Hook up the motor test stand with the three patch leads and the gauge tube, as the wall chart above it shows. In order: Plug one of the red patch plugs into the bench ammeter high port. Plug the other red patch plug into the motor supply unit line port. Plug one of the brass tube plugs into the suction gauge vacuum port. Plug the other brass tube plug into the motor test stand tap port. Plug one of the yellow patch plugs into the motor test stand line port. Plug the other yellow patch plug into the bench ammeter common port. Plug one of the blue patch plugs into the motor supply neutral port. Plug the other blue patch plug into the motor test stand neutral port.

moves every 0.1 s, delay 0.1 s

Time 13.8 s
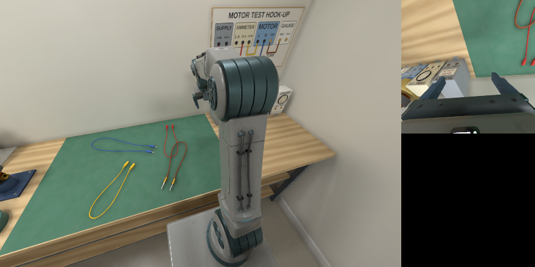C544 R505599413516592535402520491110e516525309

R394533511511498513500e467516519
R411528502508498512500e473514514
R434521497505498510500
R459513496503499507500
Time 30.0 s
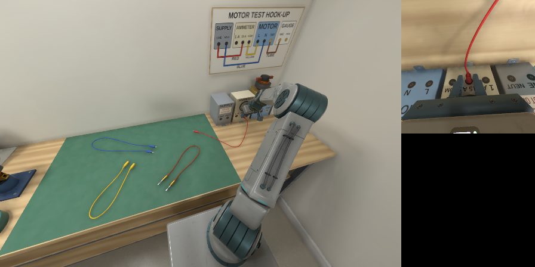C544 R574635438485587548405500470024e568547331

R489475469500494500500
R473479464500489501500
R457489464499484501500
R448498466499481500500
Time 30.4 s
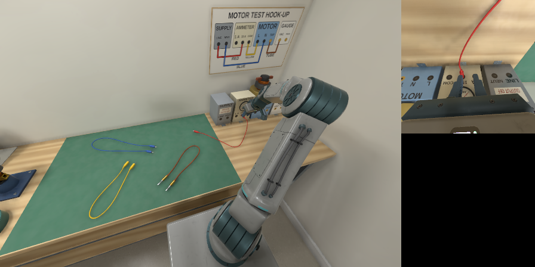C544 R570626427482586547407500463024e566539320

R442504470499479500500
R440504473500479500500
R439503478500479501500
R436503483500479501500
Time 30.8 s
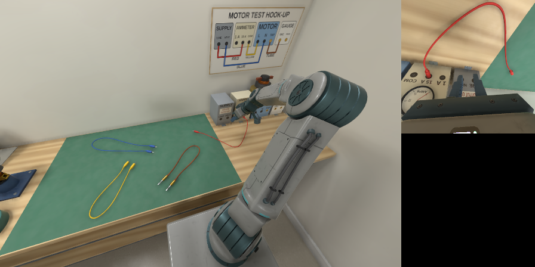C544 R548626414470587540421500439024e563533313

R436503489499480500500
R436504493499480500500
R437505497500480500500
R441508498500482500500
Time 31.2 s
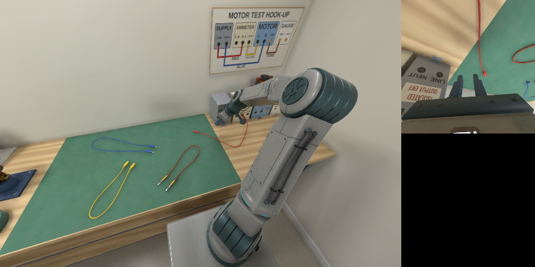C544 R522627409460587529441500419024e559533316

R453515500500487500500
R467521501500491500500
R482521502
R491515502
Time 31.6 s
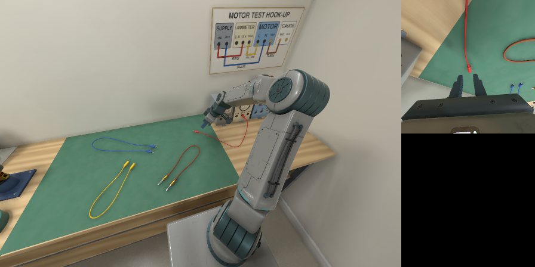C544 R503633409455587521458500409024e556537325

hold
R500502500
hold
hold
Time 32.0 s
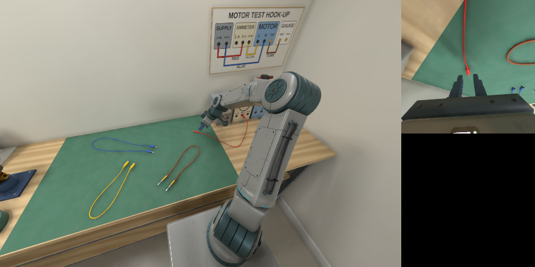C544 R500637409455587521459500409024e556539327

hold
R497504502500500501500
R493510504
R487519508500499501500
R483524510501499501500
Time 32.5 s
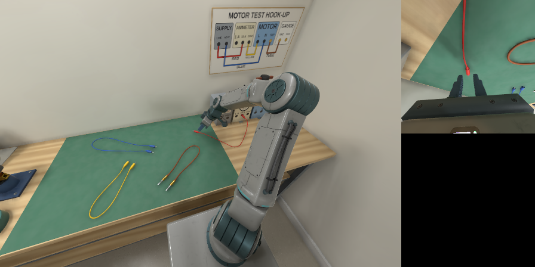C544 R499638410454586521459500409024e556540329

R484524508
R490519505
R495512502
R498507501
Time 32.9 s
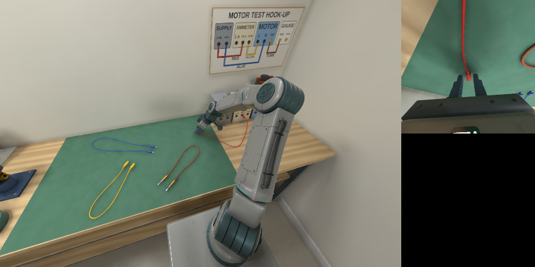C544 R493647413453586521460500408024e555546337

hold
hold
R500502500500500500476
hold
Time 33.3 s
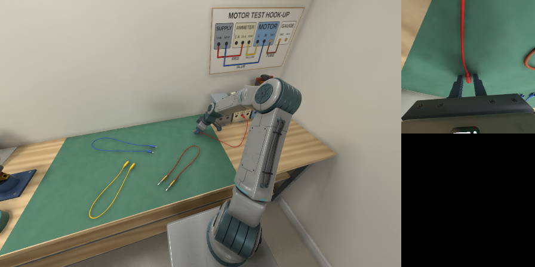C544 R493649413453586521460500408024e555547338

R501502501500500500500
hold
hold
hold
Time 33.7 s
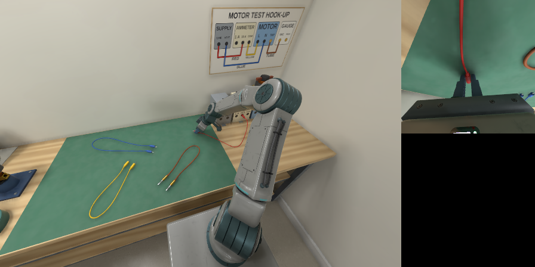C544 R493649413452586520460500408012e555547338

R501495501
R501486501
R503471499500501500500
R509460496500504500500
R525460491500512500500
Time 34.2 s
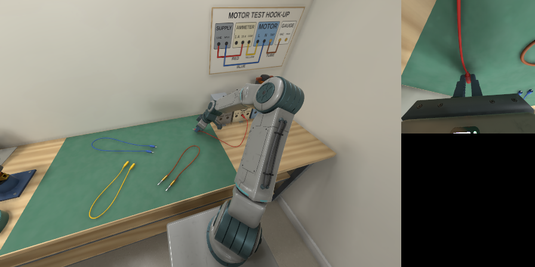C544 R493643413453586521460500409012e554544335

R542468485500520500500
R556479483500527500500
R562488485499530500500
R562493495499532499500
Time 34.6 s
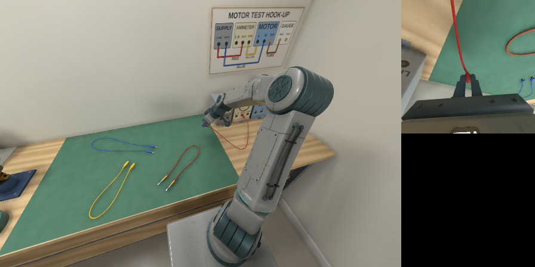C544 R508630408459586532438500421012e553532318

R560495506499532499500
R553499518499531499500
R545506526500527500500
R526515529500518499500
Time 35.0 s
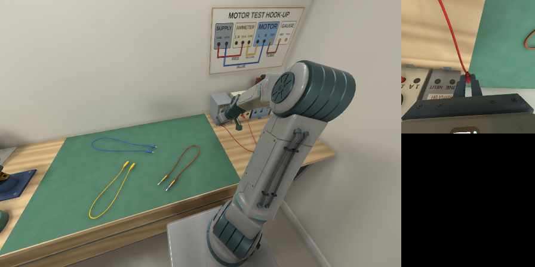C544 R532628409477586545411499455012e549528310

R508521525500508499500
R497519518500502499500
R497513511
R498506505
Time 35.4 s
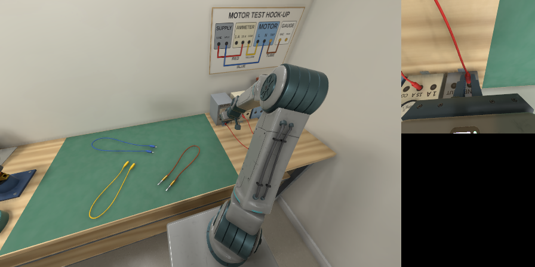C544 R538635419485587548404500471012e549532320

hold
hold
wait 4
R500500501
R499500502500501500500
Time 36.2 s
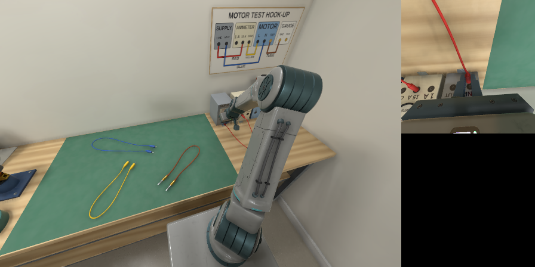C544 R538637420485587548404500470012e549533321

R498500504
R497500504499501500500
R498500504
R499500504499501500500
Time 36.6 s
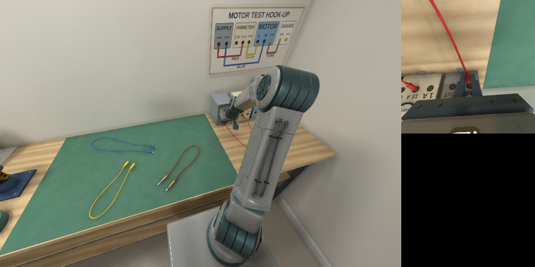C544 R537637422486587548404500471012e548533323

R498500505
R498500505
R498500505
R499500505
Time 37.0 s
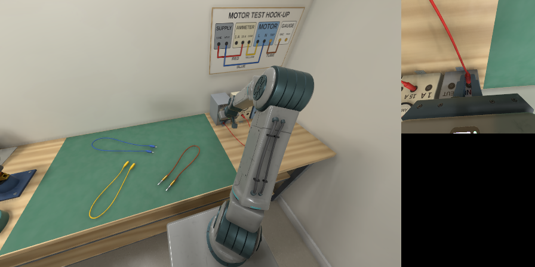C544 R536637424486587547404500472012e547534324

R498500506
R498500506
R498500506
R499499507
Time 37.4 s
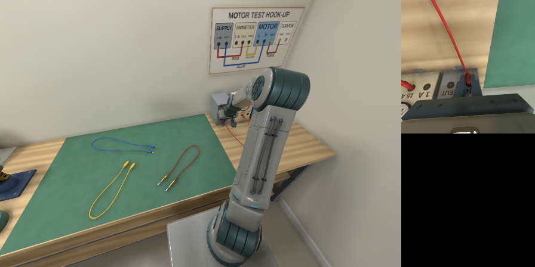C544 R536637426486588546404500472012e546535326

R498499508
R498499508
R498499509
R498499510
